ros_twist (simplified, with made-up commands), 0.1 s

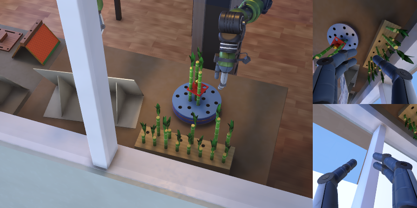R 695 -250 548, 64 11 -76, -53 79 -32, 34, tips 0 -26 146, 12 25 147, -12 25 147. L 534 195 347, 1 -10 -99, 94 35 -2, 34, tips 0 26 146, 12 -25 146, -12 -25 147. Base. Camera 1700 464 1602, -59 -27 -76, -39 92 -2

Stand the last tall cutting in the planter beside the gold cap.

right_twist: {linear: {x: 0.000, y: 0.000, z: 0.000}, angular: {x: 0.00, y: 0.00, z: 0.00}}
right_gripper: {position: 0.034}
right_thumb: {thumb_x: 0.000, thumb_y: 0.000, thumb_z: 0.000}
right_index: {index_x: 0.000, index_y: 0.000, index_z: 0.000}
right_middle: {middle_x: 0.000, middle_y: 0.000, middle_z: 0.000}
left_twist: {linear: {x: 0.159, y: 0.122, z: 0.031}, angular: {x: -0.10, y: -0.10, z: 0.68}}
left_gripper: {position: 0.033}
left_thumb: {thumb_x: 0.000, thumb_y: 0.000, thumb_z: 0.000}
left_index: {index_x: 0.000, index_y: 0.000, index_z: 0.000}
left_middle: {middle_x: 0.000, middle_y: 0.000, middle_z: 0.000}
cmd_vel: {linear: {x: 0.000, y: 0.000}, angular: {z: 0.00}}
